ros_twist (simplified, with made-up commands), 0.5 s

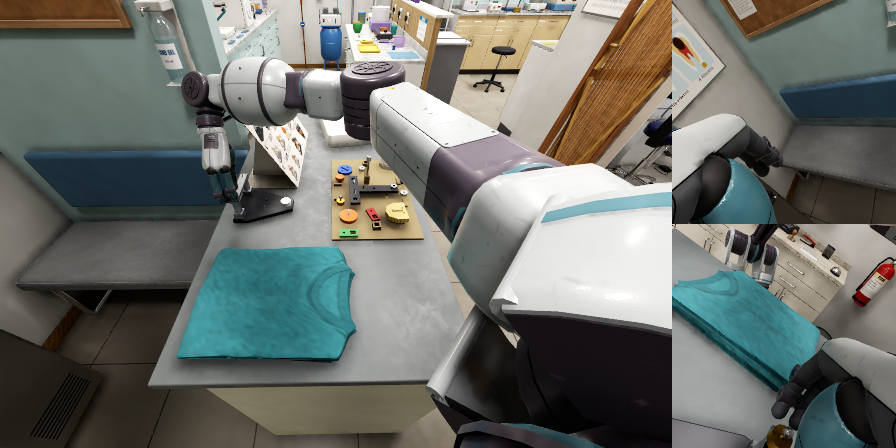R 780 -278 115, 0 -1 -100, -75 66 0, 32, tips 21 32 153, 34 85 154, 9 84 154. L 720 174 467, 1 0 -100, -100 0 -1, 119, tips 22 14 152, 30 -130 154, 6 -130 154. Base. Head -47 45. Camera 170 -59 567, 48 -51 -71, -73 -68 0

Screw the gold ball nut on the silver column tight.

right_twist: {linear: {x: 0.000, y: -0.001, z: -0.008}, angular: {x: 0.00, y: 0.00, z: 0.00}}
right_gripper: {position: 0.021}
right_thumb: {thumb_x: 0.000, thumb_y: 0.012, thumb_z: 0.000}
right_index: {index_x: 0.000, index_y: -0.011, index_z: 0.000}
right_middle: {middle_x: 0.000, middle_y: -0.011, middle_z: 0.000}
left_twist: {linear: {x: 0.000, y: 0.000, z: 0.000}, angular: {x: 0.00, y: 0.00, z: 0.00}}
left_gripper: {position: 0.119}
left_thumb: {thumb_x: 0.000, thumb_y: 0.000, thumb_z: 0.000}
left_index: {index_x: 0.000, index_y: 0.000, index_z: 0.000}
left_middle: {middle_x: 0.000, middle_y: 0.000, middle_z: 0.000}
cmd_vel: {linear: {x: 0.000, y: 0.000}, angular: {z: 0.000}}
head: {pan: 0.00, tilt: 0.00}
